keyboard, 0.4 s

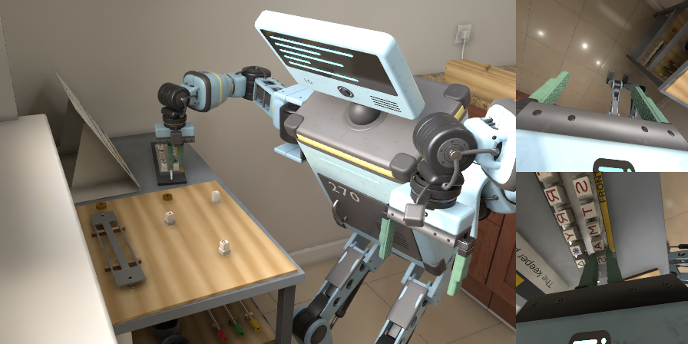R -227 655 1411, -1 100 0, 97 1 25, 15. L 264 468 653, 0 100 0, -68 0 74, 110. Base. Camera 697, 1 43 90, 100 -3 0

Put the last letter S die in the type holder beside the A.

R> z15
